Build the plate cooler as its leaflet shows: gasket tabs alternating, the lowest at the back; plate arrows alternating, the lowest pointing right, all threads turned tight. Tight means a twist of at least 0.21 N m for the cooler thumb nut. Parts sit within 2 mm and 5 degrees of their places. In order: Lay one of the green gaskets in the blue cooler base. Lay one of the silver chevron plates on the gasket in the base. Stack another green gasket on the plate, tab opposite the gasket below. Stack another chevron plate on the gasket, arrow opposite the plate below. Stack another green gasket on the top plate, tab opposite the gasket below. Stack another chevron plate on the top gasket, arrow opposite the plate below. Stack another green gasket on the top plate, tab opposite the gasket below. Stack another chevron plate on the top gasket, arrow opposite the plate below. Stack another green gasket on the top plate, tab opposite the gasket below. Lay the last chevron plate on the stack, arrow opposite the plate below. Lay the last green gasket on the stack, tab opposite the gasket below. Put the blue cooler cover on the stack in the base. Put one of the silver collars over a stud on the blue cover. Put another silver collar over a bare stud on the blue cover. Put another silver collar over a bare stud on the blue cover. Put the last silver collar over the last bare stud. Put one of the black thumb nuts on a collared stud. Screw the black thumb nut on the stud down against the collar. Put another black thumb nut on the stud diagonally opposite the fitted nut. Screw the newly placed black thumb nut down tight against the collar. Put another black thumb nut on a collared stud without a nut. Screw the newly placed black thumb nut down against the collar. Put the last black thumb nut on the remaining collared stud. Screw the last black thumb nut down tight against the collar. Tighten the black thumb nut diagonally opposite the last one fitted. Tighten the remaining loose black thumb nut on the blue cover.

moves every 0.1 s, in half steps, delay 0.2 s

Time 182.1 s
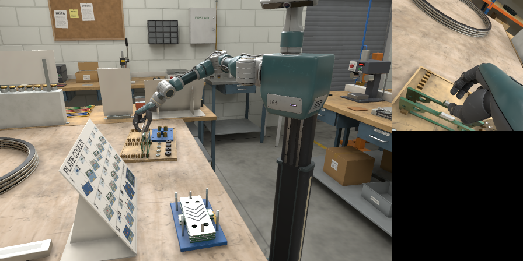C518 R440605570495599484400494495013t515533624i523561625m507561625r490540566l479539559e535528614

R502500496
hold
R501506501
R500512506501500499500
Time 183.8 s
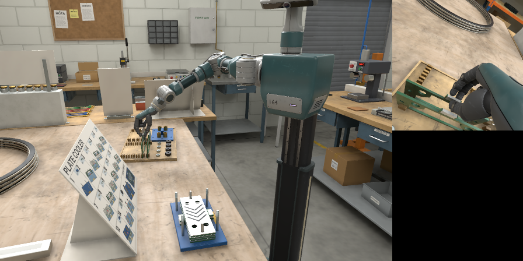C518 R440611571496599485400495494004t515537624i523558625m507556625r490540566l479539559e533531614

Rt500500499i500496500m500500499
Ri500495500
Rt501510497i500498498m499495498r500500499
Rt502517495i499496498m499491497r500500497l501500498
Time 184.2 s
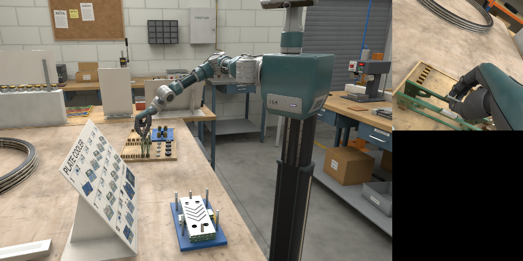C518 R440611571496599485400495494002t515537625i523554626m507555626r490540566l479539559e533531614

Rt502522493i498494497m499490496
R506500497t502519493i498492497r500500497l501500497
R509498497r500500497
R509484497m499489494l501500497
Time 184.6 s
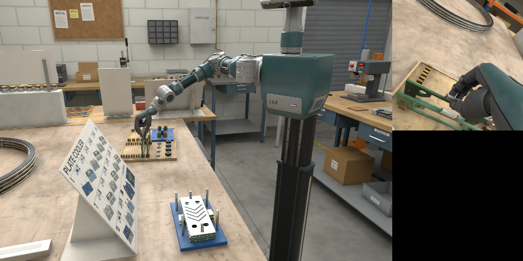C518 R440611571496599485400495494000t515540624i523554626m506554626r490540563l479539558e533531614

R504466496r500500497
R503444497
R503426497r500501497l500500498
R503410497
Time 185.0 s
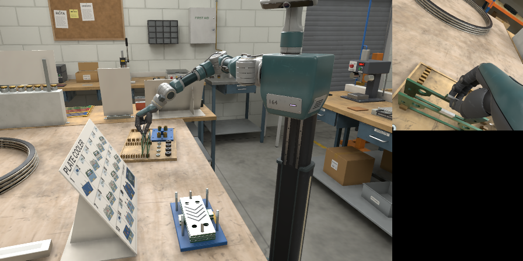C518 R440607571496599485400495494000t515540624i524554625m506554626r490540560l480539555e535529614

R503408497e520484503
R503438497499500501500r500501498l500501499
hold
R500498497500500500500
